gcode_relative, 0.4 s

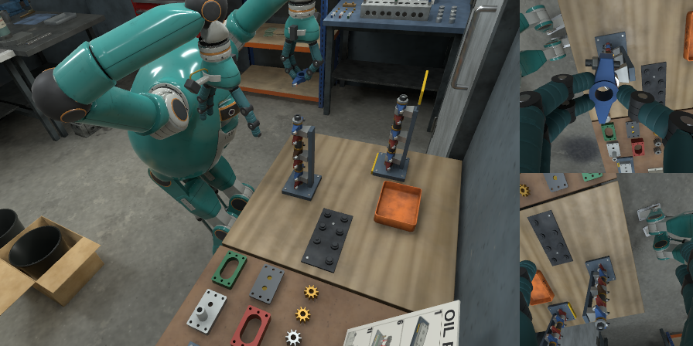R 306 -325 383, 1 0 -100, -94 34 -1, 126, tips 0 -75 146, 12 74 147, -12 74 147. L 413 -78 378, -1 0 -100, 94 -34 -1, 18, tips 0 18 145, 12 -18 146, -12 -18 146. Base. Camera 595 -871 780, -29 68 -68, 95 31 -10

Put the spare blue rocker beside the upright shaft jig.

T2 G91 G1 X0.0 Y0.0 Z0.0 A0.0 B0.0 C0.0 S3.1
M100 (base) -7.6 -64.4 5.7
